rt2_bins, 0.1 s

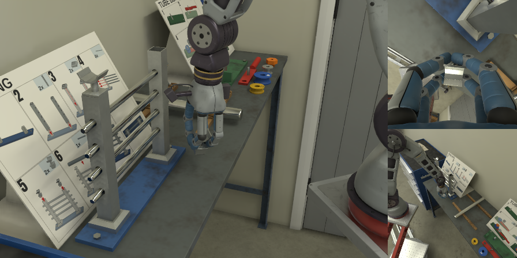R 524 -329 64, 7 -7 -100, 4 -100 7, 0, tips 19 -7 145, 18 6 144, -18 6 145, -18 -8 144. Base. Camera 819 445 539, -30 -83 -47, -94 34 0

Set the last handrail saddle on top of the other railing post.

0 127 130 145 128 128 126 255 128 128 128 128 128 128 128 128 128 128 128 128 128 128 128
